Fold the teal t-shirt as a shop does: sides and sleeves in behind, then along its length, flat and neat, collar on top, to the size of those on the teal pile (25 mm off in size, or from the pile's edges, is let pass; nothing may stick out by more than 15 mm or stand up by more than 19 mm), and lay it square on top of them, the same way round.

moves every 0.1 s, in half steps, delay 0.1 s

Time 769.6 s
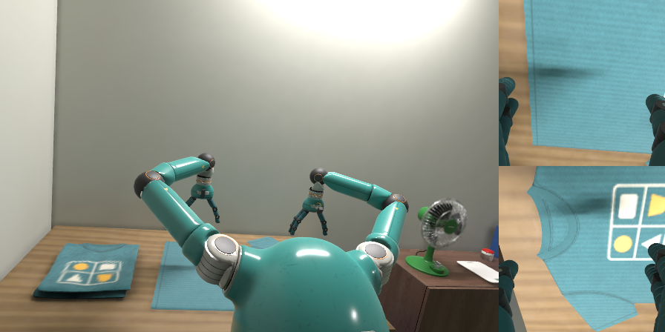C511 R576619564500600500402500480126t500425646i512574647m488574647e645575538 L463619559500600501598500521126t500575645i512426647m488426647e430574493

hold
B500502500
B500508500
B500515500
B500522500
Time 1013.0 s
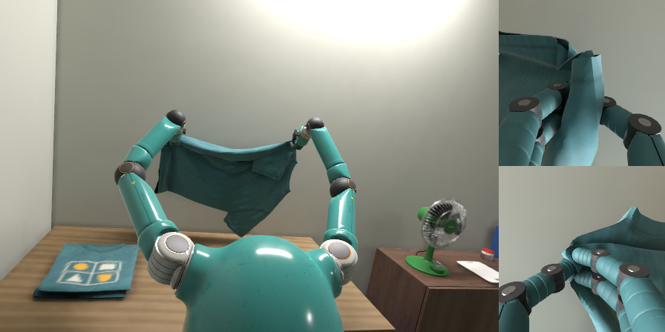C511 R557538633482544588509590457000t500486644i512499645m488499644e594566536 L421550605482544588492410543000t500510647i512495647m488494648e413570497

hold
hold
hold
hold
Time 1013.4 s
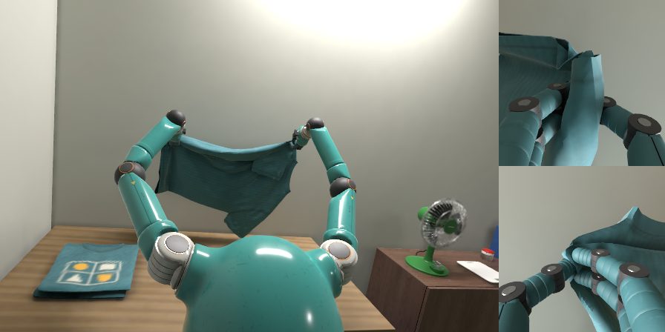C511 R557538633482544588509590457000t500486644i512499645m488499644e594566536 L421550605482544588492410543000t500510647i512495647m488494648e413570497

hold
hold
hold
hold
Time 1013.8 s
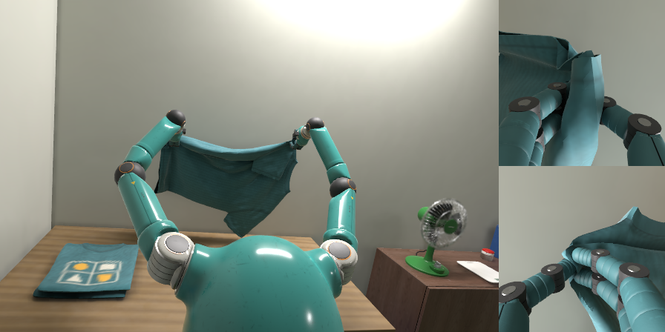C511 R557538633482544588509590457000t500486644i512499645m488499644e594566536 L421550605482544588492410543000t500510647i512495647m488494648e413570497

hold
R501500498
R502508492 L501508494498500499500
R505518484498500499500 L502518485497500498500
R508524479497500498500 L503524479497500498500
R509526477494500499500 L503526476496500500500
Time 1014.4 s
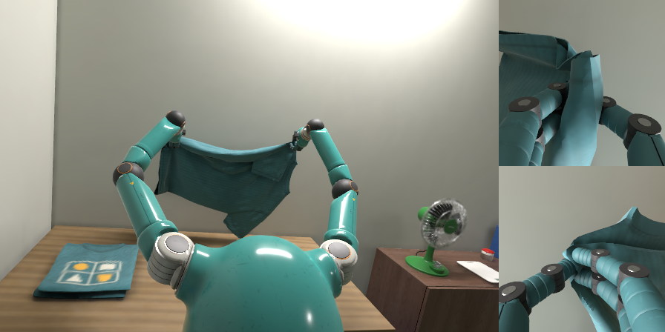C511 R558541631482545587509589456000t500486644i512499645m488499644e599569536 L421552603482546587491411545000t500510647i512495647m488494648e410571495

R509528477494500499500 L504528474494500499500
R510530476494500499500 L504530474492500498500
R509532473494500499500 L505532473492500498500e480504479
R510534471491500499500 L504532470492500498500
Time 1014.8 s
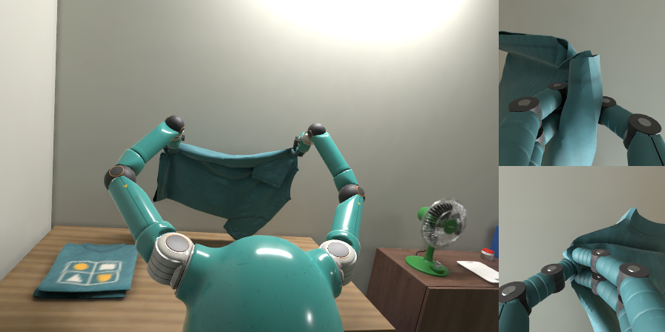C511 R559546626483548586510588453000t500486644i512499645m488499644e604571535 L422558598482549585490413548000t500510647i512495647m488494648e407573493

R509534468491500499500 L505534468492500498500
R509536468490500497500 L505536468492500498500
R509536468490500497500 L506538466491500499500
R509538466489500498500 L507538465489500498500
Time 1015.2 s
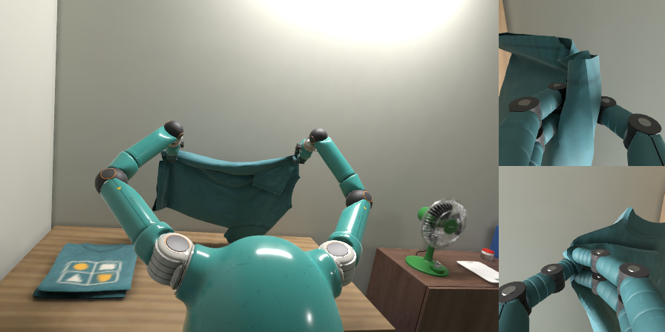C511 R561554620484554583511584447000t500486644i512499645m488499644e611575534 L423565591483554583489416553000t500510647i512495647m488494648e402575488

R510538464491498499500 L507538465490500497500
R510540464489500498500 L505540464489500498500
R510540464489500498500 L508542463489500498500
R509540461490500497500 L507542460490500497500
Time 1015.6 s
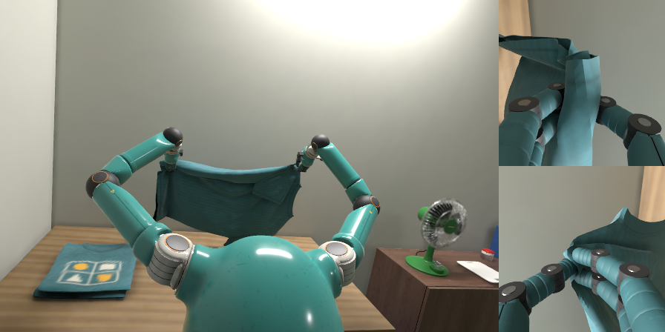C511 R563563612484560579512580442000t500486644i512499645m488499644e617578531 L424574583484560578488420558000t500510647i512494647m488494648e398577483

R510542459490500497500e533506480 L508542458489500498500
R510542459488500497500 L508540458488502497500
R510542459488500497500 L508542458488500497500
R510544459488498497500 L508544458488500497500
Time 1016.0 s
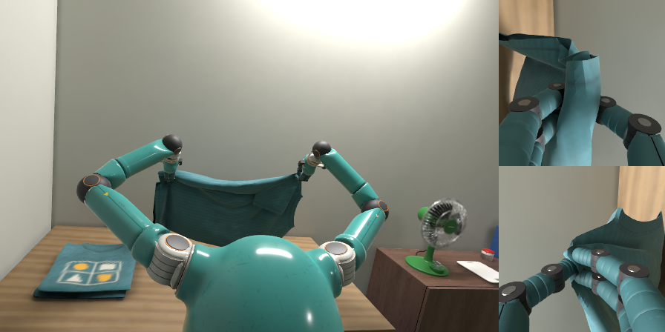C511 R565572603485565574513576436000t500486644i512499645m488499644e624580527 L426584574485566574487425564000t500510647i512494647m488494648e394579478

R511544458488500497500 L509544457488500497500
R512544456488500497500 L509544457488500497500
R510544455488500497500 L509544457488500497500
R509544457488500497500 L507544456488500497500
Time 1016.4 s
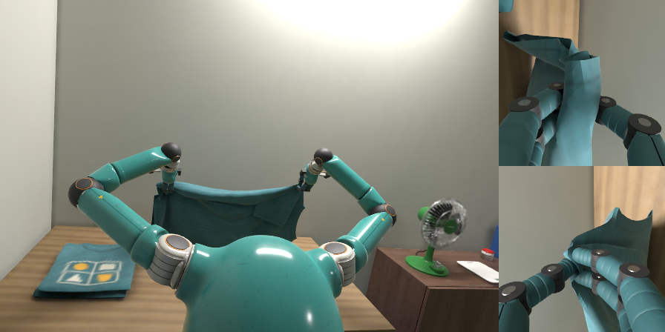C511 R568584592487573568515569429000t500486644i512499645m488499644e631583521 L428595564486573567485432571000t500510647i512494647m488494648e390581472

R509544457488500497500 L507544456488500497500
R509544457487500499500 L509546457488500497500
R509546457485500498500 L510546455486500496500
R511546458486500496500 L510546455486500496500e494498475
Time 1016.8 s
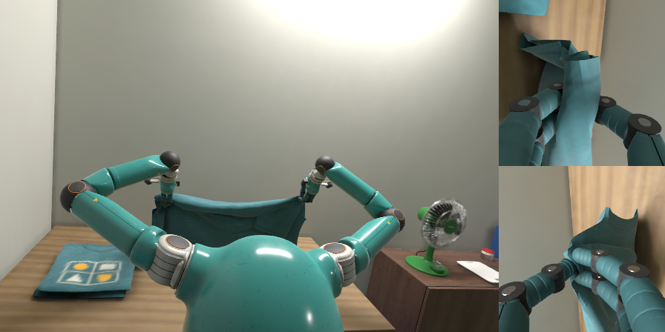C511 R570594582488579561515562423000t500486644i512499645m488499644e636584517 L430605554487579560484438577000t500510647i512494647m488494648e388582467

R511546458486500496500 L509546457486500496500
R509546457486500496500 L509544457486500496500
R509544457486500496500 L509544457486500496500
R511542458485500498500 L509546457486500496500
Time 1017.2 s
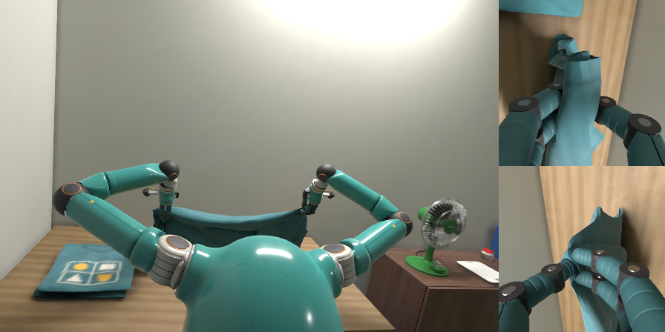C511 R571603574489584553517554418000t500486644i512499645m488499644e639584513 L432614545489584553483446582000t500510647i512494647m488494648e387582463

R510542459485500498500 L509544457486500496500
R510542459486500496500 L508544458486500496500
R510544459486500496500 L507544460485500498500
R509544461486500496500 L508542458485502498500
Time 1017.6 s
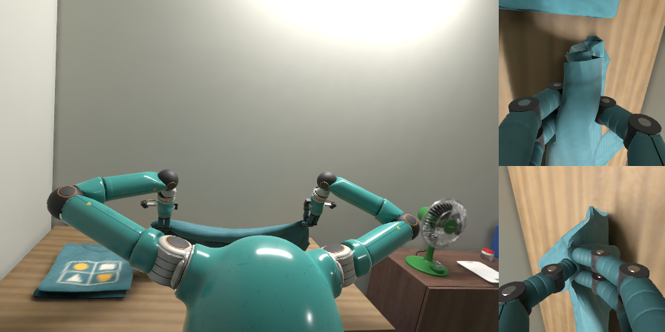C511 R573612565491589544518545413000t500486644i512499645m488499644e643584508 L434624536491589544481455587000t500510647i512494647m488494648e386584459

R509542461486500496500 L508542458486502496500
R507542460485500498500 L509542461486500496500
R509542461485500498500 L508540463486500496500
R509544461486500496500 L508538463486500496500
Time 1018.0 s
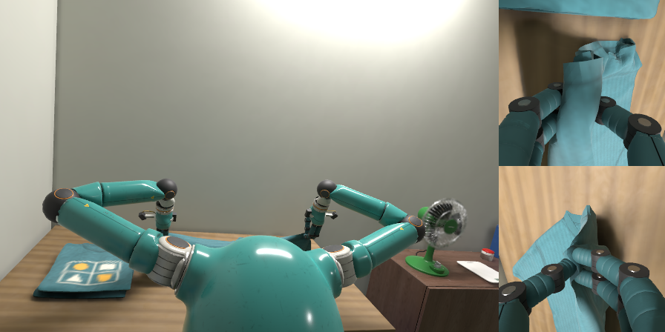C511 R575622556493594535518535408000t500486644i512499645m488499644e645584503 L435634526493594534481465592000t500510646i512494647m488494648e385585456

R508544463488500497500 L507538465486500496500
R508544463486500496500 L507538465486500496500
R510544464486500496500 L508536467486500496500
R509544466488498497500 L507534469488500497500
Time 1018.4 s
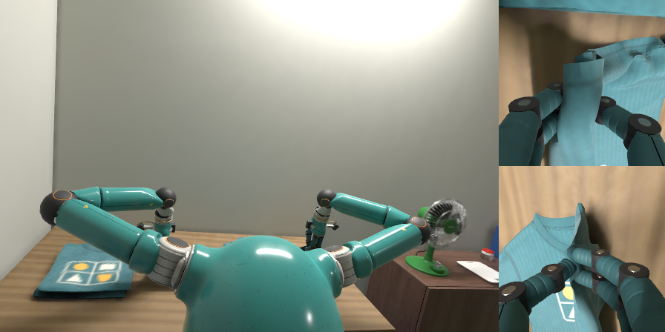C511 R577633546496597524519524405000t500486644i512499645m488499644e647584499 L437644517495597523480476595000t500510646i512494647m488494648e384586454

R509544466488500497500 L506534471488500497500
R508544467488500497500 L507532472488500497500
R507542469488500497500 L506530474488500497500
R506540471489500498500 L505528475489500498500
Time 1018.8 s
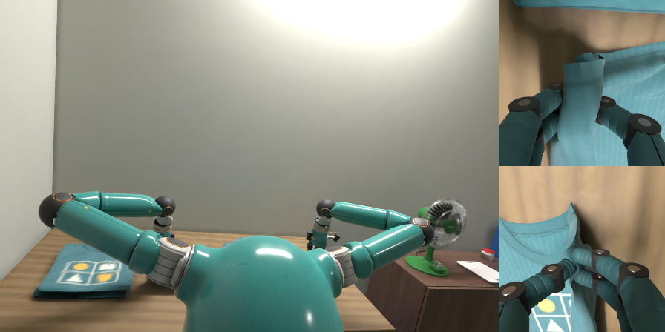C511 R579643539497599515520515403000t500486644i512499645m488499644e648584497 L439651511497599514480486597000t500509646i512494647m488494648e384588454

R506538471489500498500 L505526475489500498500
R506538474489500498500 L504524477490500497500
R506534478491500499500 L505524480490500497500
R505528480492500498500 L503520483492500498500
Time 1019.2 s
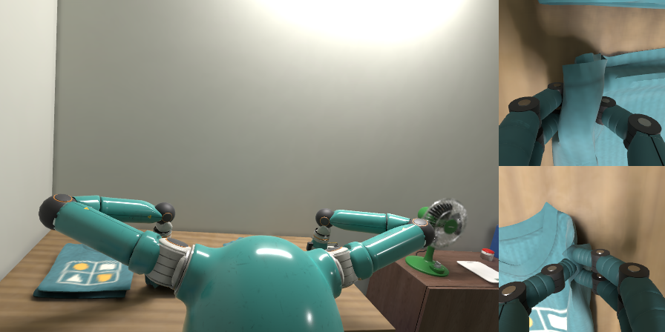C511 R580652532499600507520507402000t500486644i512499645m488499644e648584496 L440657505499600507480493598000t500509646i512494647m488494648e383589455

R504518486494500499500 L502512489
L500504496497500501500
hold
hold
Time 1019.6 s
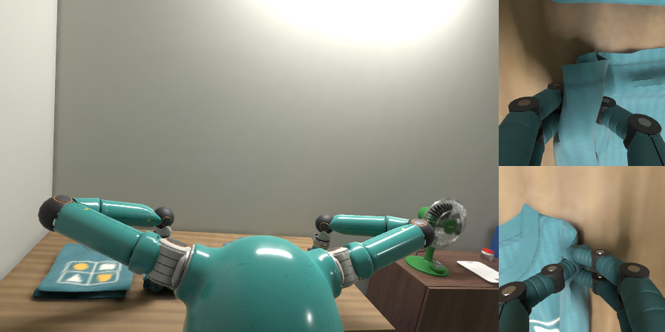C511 R581655530499600503520503402000t500486644i512499645m488499644e648585497 L440659503499600503480497598000t500509646i512494647m488494648e383590455

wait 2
Rt500511495i500494496m500496497 Lt500482490i500511493m500514492
Rt500496500i500514501m500515502 Lt500503497i500492498m500494497
Rt500482502i500528502m500530503 Lt500519499i500476499m500482498
Rt500478502 Lt500525500m500476499
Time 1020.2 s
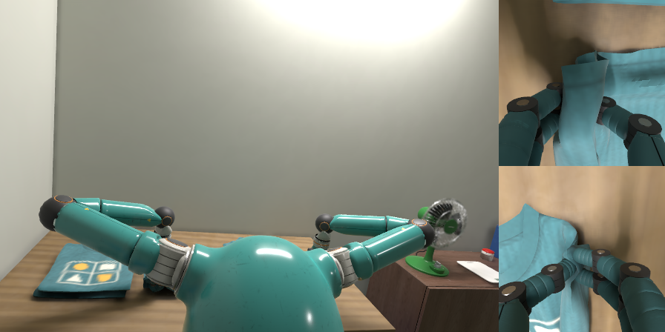C511 R581655530499600503520504402000t500487643i512501645m488501644e648585497 L440659504499600503480497598000t500509646i512493646m488493648e383590455

Ri500521501m500522501 Lt500524501i500477501m500477500
Rt500492501i500514500m500513500 Lt500512500i500488500
Rt500498500 Lt500504500i500494500
Lm500498500
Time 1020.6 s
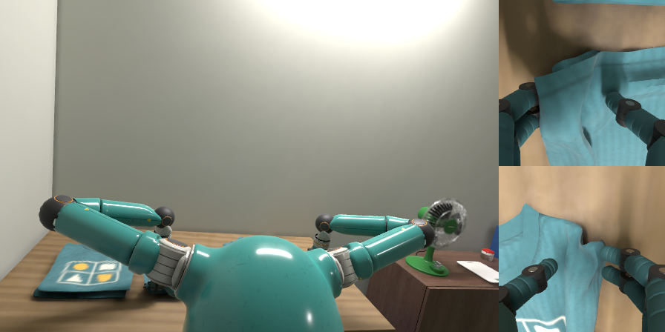C511 R581655530499600503520504402047t500466646i512530647m488531647e648585497 L440659504499600503480497598050t500535645i512467646m488468646e383590455

Rm500501500
hold
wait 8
R498490503 L499488502
R498476508 L500472504
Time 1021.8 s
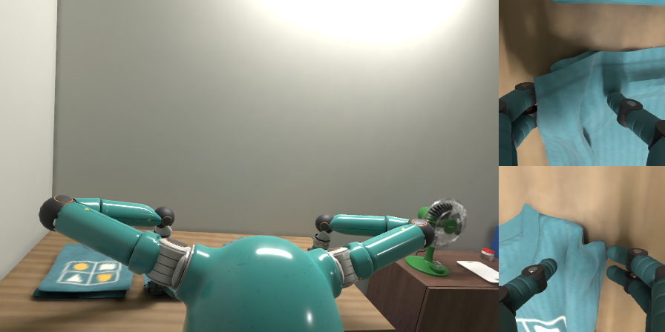C511 R581655530499600503520504402050t500466645i512533647m488533647e648585497 L440659504499600503480497598051t500535646i512467646m488467646e383590455

R495466513501500498500 L498464508
R493464519 L495460513e504484500
R491464527 L492460518
R489466535500498500500 L491460523500498500500
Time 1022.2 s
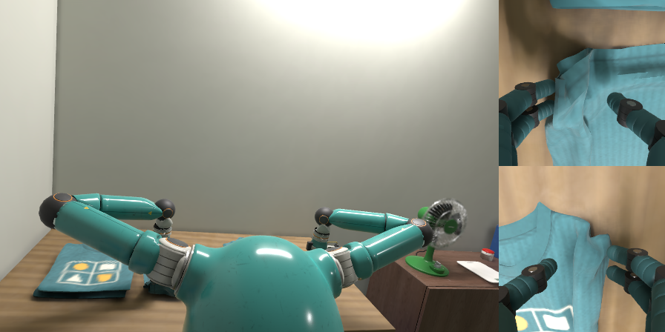C511 R579647534500600504520504402050t500466645i512533647m488533647e647586500 L439651506499600503480496598051t500534646i512467646m488467646e384587455

R482468543500496500500 L491464527
R479472552500496500500 L487466534500496500500
R476476560500496500500 L484470539498494499500
R475480566498496499500 L484474544
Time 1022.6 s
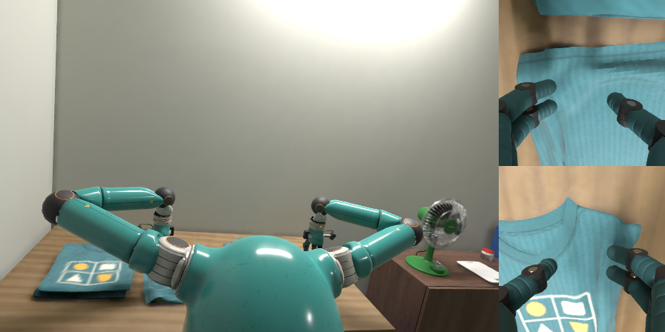C511 R576641544499600503523504403050t500466645i512533647m488533647e642590511 L437643512499600503477497597051t500534646i512467646m488467646e385586458

R472486572498494499500 L482480547500496500500
R470494575 L481488549500494500500
R469498577500496500500 L480494551
R469502577500494500500 L479498552499496502500
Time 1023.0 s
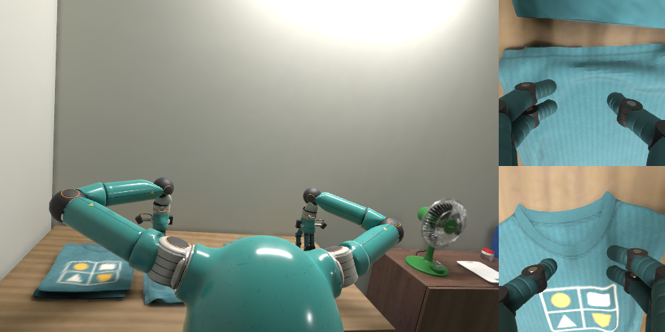C511 R570638557500600502526502403050t500466645i512533647m488533647e635595521 L434639521500600502474498596051t500534646i512467646m488467646e386587463

R470508575 L480502551500496500500
R471512573501496498500 L481506549500496500500e509502528
R474516568 L482510547500496500500
R477518563502496501500 L484512544500496500500
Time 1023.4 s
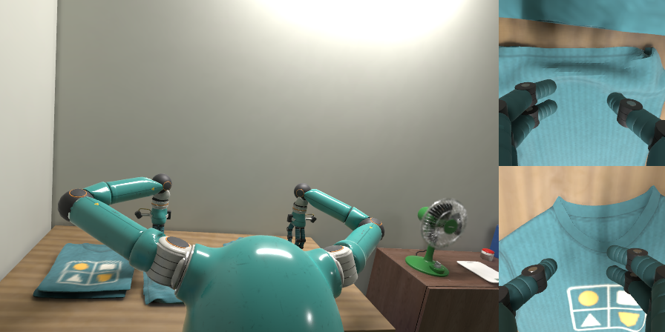C511 R564639574500600501529501404050t500466645i512533647m488533647e624600532 L429639532500600501471499596051t500534646i512467646m488467646e387588470

R480520553 L488516537
R482522547500498500500 L490516533500496500500
R486522540500496500500 L491516527
R490522533 L491516523500498500500
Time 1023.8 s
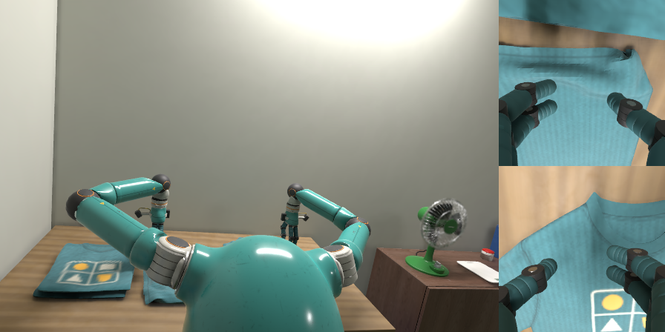C511 R559644586500600500531500405050t500466645i512533647m488533647e615603538 L426642541500600500468500595051t500534646i512467646m488467646e389590476

R492518525503498499500 L494516518500498500500
R494516518 L496514514
R497510510 L498508508
R500506504500500500500
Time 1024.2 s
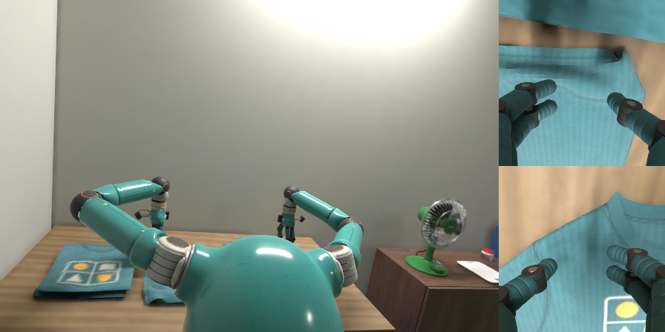C511 R558648593500600501533501406050t500466645i512533647m488533647e610605541 L425646545500600500467500594051t500534646i512467646m488467646e391592479

R500502500 L500500500
hold
L500500500500498500500
R500506500 L501508498
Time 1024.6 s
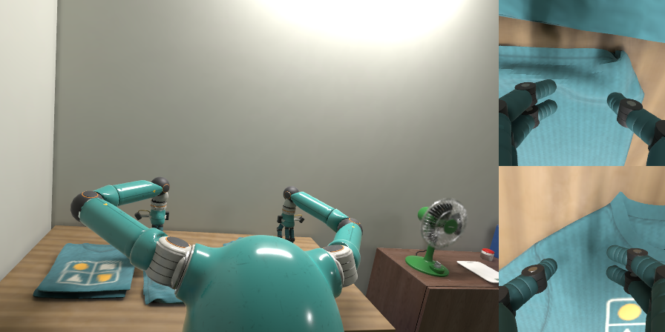C511 R558649593500600501533501406050t500466645i512533647m488533647e610605541 L425646546500600500467500594051t500534646i512467646m488467646e390592479

R502514501 L500518496
R502522501 L499526495
R502526501 L499532495
R503530499 L499536495
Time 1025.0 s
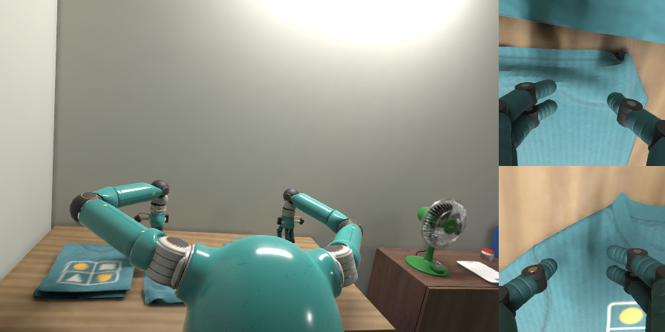C511 R558652593500600501533501406050t500466645i512533647m488533647e610607540 L425650545500600500466500594051t500534646i512467646m488467646e390594478

R503532499 L500536493
R503530502499500502500 L500536493
R502528501 L499534495
R502526501 L499530495
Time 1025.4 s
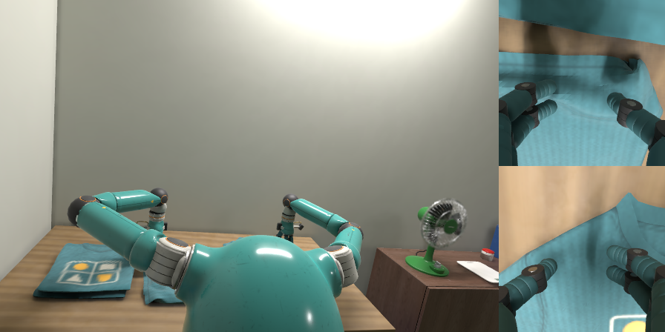C511 R558658593500600500533500406050t500466645i512533647m488533647e611610540 L424657543500600500466500594051t500534646i512467646m488467646e389596478

R502522501 L500524496
R503512499 L499516497
hold
R500500500
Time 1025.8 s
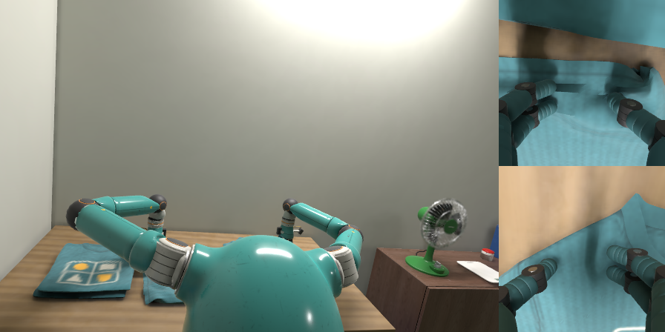C511 R559663593500600500533500406050t500466645i512533647m488533647e612612540 L424663543500600500466500594051t500534646i512467646m488467646e389598477

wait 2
R500502500 L500502500
R500504500 L500504500
R500506500
R500508500 L500504500
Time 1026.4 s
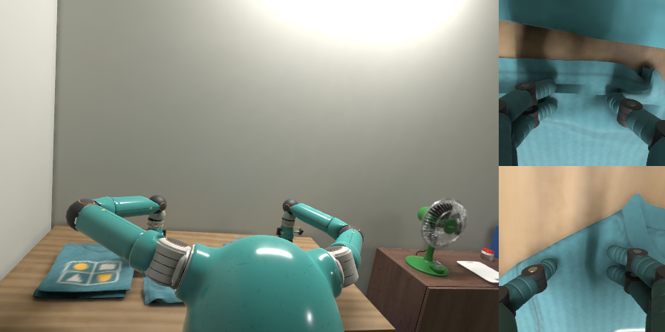C511 R559664593500600500533500406050t500466645i512533647m488533647e612612540 L424663543500600500466500594051t500534646i512467646m488467646e389598477

R500508500 L500506500
R500506500 L501506498
R500506500 L501506498
R500506500 L500506500
